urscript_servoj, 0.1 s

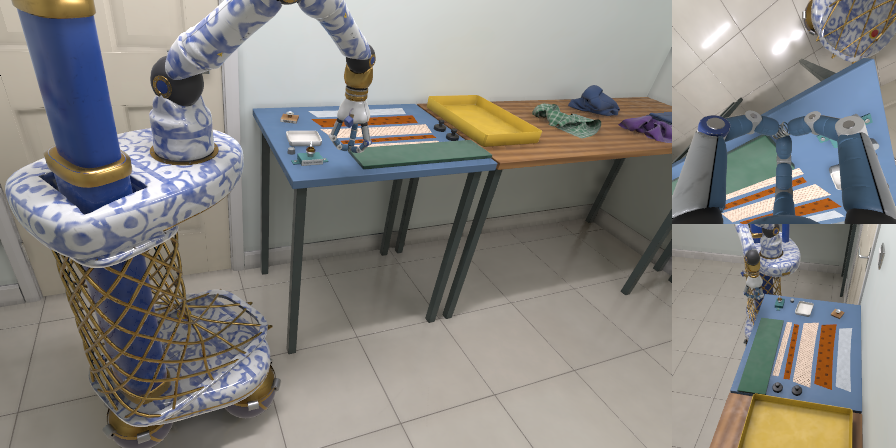R joints 72 42 54 109 -44 52 -83, 432 -234 893, 0 -1 -100, 6 100 -1, 11, tips 0 -15 132, 11 7 133, -11 6 133. Torso joints 529. Base. Camera -520 -862 1404, 69 47 -56, 61 -79 10
servoj([1.2629, 0.7399, 0.9346, 1.9025, -0.7716, 0.9080, -1.4511])
rq_move(235)
set_thumb([0.000, -0.015, 0.132])
set_index([0.011, 0.007, 0.133])
set_middle([-0.011, 0.006, 0.133])
set_torso([0.529])
set_base([0.000, 0.000, 0.0000])

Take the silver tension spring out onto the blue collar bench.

servoj([1.1444, 0.8048, 0.9376, 1.8733, -0.8324, 0.9114, -1.5097])
rq_move(255)
set_thumb([0.000, -0.013, 0.131])
set_index([0.011, 0.006, 0.132])
set_middle([-0.009, 0.004, 0.130])
